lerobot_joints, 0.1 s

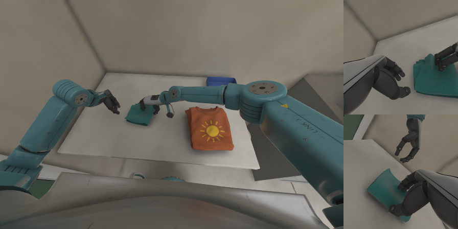R joints 79 0 -109 62 121 -17 -44, 481 159 888, 5 27 -96, 19 94 27, 49, tips 15 15 124, 21 79 126, 4 79 125. L joints 13 43 -8 122 35 -89 58, 440 304 943, -5 -31 -95, -89 -42 18, 30, tips 15 -24 124, 21 -69 125, 4 -69 125. Torso joints 358. Base. Head 5 56. Camera 122 6 1402, 56 4 -83, 8 -100 0
{"right_j1.pos": 78.9, "right_j2.pos": 0.2, "right_j3.pos": -109.2, "right_j4.pos": 62.2, "right_j5.pos": 121.4, "right_j6.pos": -17.0, "right_j7.pos": -43.8, "right_grip.pos": 51, "right_thumb_x.pos": 15.5, "right_thumb_y.pos": 14.9, "right_thumb_z.pos": 124.4, "right_index_x.pos": 20.9, "right_index_y.pos": 78.8, "right_index_z.pos": 125.8, "right_middle_x.pos": 3.9, "right_middle_y.pos": 79.2, "right_middle_z.pos": 125.4, "left_j1.pos": 13.5, "left_j2.pos": 43.3, "left_j3.pos": -8.2, "left_j4.pos": 122.1, "left_j5.pos": 35.1, "left_j6.pos": -88.6, "left_j7.pos": 58.1, "left_grip.pos": 31, "left_thumb_x.pos": 14.7, "left_thumb_y.pos": -24.4, "left_thumb_z.pos": 124.2, "left_index_x.pos": 21.1, "left_index_y.pos": -69.4, "left_index_z.pos": 125.5, "left_middle_x.pos": 3.8, "left_middle_y.pos": -68.8, "left_middle_z.pos": 125.2, "t1.pos": 358.0, "forward.pos": 0.0, "left.pos": 0.0, "turn_left.pos": 0.0, "pan.pos": 4.6, "tilt.pos": 56.1}

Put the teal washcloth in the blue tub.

{"right_j1.pos": 77.8, "right_j2.pos": -0.9, "right_j3.pos": -109.9, "right_j4.pos": 60.6, "right_j5.pos": 120.6, "right_j6.pos": -17.0, "right_j7.pos": -43.7, "right_grip.pos": 51, "right_thumb_x.pos": 15.9, "right_thumb_y.pos": 14.8, "right_thumb_z.pos": 124.4, "right_index_x.pos": 21.1, "right_index_y.pos": 78.2, "right_index_z.pos": 125.8, "right_middle_x.pos": 3.9, "right_middle_y.pos": 79.1, "right_middle_z.pos": 125.4, "left_j1.pos": 13.5, "left_j2.pos": 43.3, "left_j3.pos": -8.2, "left_j4.pos": 122.1, "left_j5.pos": 35.1, "left_j6.pos": -88.6, "left_j7.pos": 58.1, "left_grip.pos": 31, "left_thumb_x.pos": 14.8, "left_thumb_y.pos": -24.8, "left_thumb_z.pos": 124.1, "left_index_x.pos": 21.1, "left_index_y.pos": -68.8, "left_index_z.pos": 125.4, "left_middle_x.pos": 3.8, "left_middle_y.pos": -68.0, "left_middle_z.pos": 125.1, "t1.pos": 358.0, "forward.pos": 0.0, "left.pos": 0.0, "turn_left.pos": 0.0, "pan.pos": 4.5, "tilt.pos": 56.1}
